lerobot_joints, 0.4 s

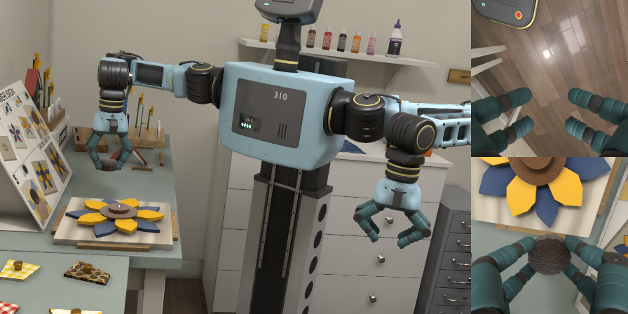R joints 74 87 -70 133 -87 94 -94, 343 -307 964, -1 0 -100, 77 -63 -1, 33, tips 19 -24 130, 19 25 131, -19 24 131, -19 -24 131. L joints 66 109 -64 134 -82 87 131, 301 394 971, 0 0 -100, -26 97 0, 34, tips 18 25 109, 19 -25 110, -19 -25 110, -19 25 109. Torso joints 677. Base. Camera 1260 605 1355, -83 -49 -26, -53 84 12
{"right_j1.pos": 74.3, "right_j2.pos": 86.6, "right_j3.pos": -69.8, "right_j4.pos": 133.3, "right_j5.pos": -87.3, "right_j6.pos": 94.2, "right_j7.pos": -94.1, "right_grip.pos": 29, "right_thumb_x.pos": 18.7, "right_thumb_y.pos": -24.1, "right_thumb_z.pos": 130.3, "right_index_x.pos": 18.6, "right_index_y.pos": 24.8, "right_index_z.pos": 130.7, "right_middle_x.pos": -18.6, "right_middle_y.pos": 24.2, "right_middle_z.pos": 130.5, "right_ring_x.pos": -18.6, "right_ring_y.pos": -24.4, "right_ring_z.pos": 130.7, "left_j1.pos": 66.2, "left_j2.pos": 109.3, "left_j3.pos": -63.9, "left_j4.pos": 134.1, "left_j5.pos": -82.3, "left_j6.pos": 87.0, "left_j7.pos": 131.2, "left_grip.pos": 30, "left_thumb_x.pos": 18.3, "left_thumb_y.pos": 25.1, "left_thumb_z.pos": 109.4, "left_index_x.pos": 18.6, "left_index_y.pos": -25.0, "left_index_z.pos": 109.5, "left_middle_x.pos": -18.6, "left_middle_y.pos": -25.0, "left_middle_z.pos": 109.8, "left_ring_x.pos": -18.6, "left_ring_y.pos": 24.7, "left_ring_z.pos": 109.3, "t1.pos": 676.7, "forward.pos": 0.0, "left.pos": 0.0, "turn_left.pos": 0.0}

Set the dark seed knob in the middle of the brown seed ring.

{"right_j1.pos": 76.2, "right_j2.pos": 70.0, "right_j3.pos": -74.0, "right_j4.pos": 127.1, "right_j5.pos": -91.7, "right_j6.pos": 95.4, "right_j7.pos": -126.4, "right_grip.pos": 16, "right_thumb_x.pos": 18.2, "right_thumb_y.pos": -12.5, "right_thumb_z.pos": 127.3, "right_index_x.pos": 18.6, "right_index_y.pos": 5.9, "right_index_z.pos": 124.7, "right_middle_x.pos": -18.6, "right_middle_y.pos": 6.2, "right_middle_z.pos": 124.5, "right_ring_x.pos": -18.6, "right_ring_y.pos": -4.9, "right_ring_z.pos": 124.8, "left_j1.pos": 66.2, "left_j2.pos": 109.4, "left_j3.pos": -64.0, "left_j4.pos": 134.1, "left_j5.pos": -82.3, "left_j6.pos": 86.9, "left_j7.pos": 131.1, "left_grip.pos": 30, "left_thumb_x.pos": 18.3, "left_thumb_y.pos": 25.5, "left_thumb_z.pos": 109.3, "left_index_x.pos": 18.6, "left_index_y.pos": -25.1, "left_index_z.pos": 109.5, "left_middle_x.pos": -18.6, "left_middle_y.pos": -24.9, "left_middle_z.pos": 109.6, "left_ring_x.pos": -18.6, "left_ring_y.pos": 24.8, "left_ring_z.pos": 109.2, "t1.pos": 676.8, "forward.pos": 0.0, "left.pos": -0.1, "turn_left.pos": 0.0}
